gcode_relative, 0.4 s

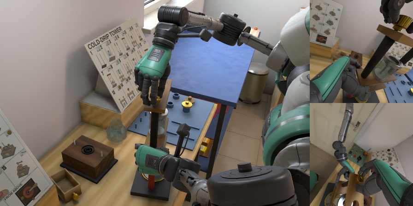R 420 112 1160, 0 -1 -100, 8 100 -1, 29, tips 15 25 125, 24 69 125, 6 69 125, -10 41 66, -21 40 59. L 420 117 983, 21 -82 -53, -97 -25 0, 35, tips 14 -11 124, 16 -77 125, 6 -45 62, -10 -43 56, -22 -42 51. Base. Camera 186 704 1565, 31 -78 -55, -92 -40 4

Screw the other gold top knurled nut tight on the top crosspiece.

T1 G91 G1 X0.8 Y0.9 Z0.2 A0.0 B-0.1 C41.6 S28.9
T1 M100 (little) -0.4 -1.1 0.8
T2 G91 G1 X0.0 Y0.0 Z0.0 A0.0 B0.0 C0.0 S20.0
